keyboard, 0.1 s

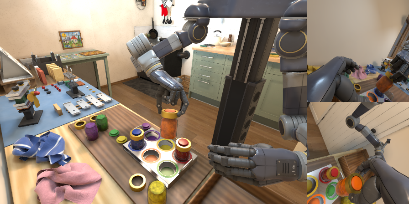R 56 281 462, -5 95 -32, 94 -6 -33, 50, tips 14 14 124, 24 78 125, 6 78 125, -10 43 56, -22 41 51. L 177 292 301, -60 38 71, 80 31 51, 77, tips 15 -1 124, 21 -93 126, 4 -92 125, -13 -93 122, -28 -94 107. Base. Camera 524, 0 47 88, 100 0 0

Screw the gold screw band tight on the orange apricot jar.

R> f1 w3 k1 q9 j4 x15 L> a14 f5 w16 x1
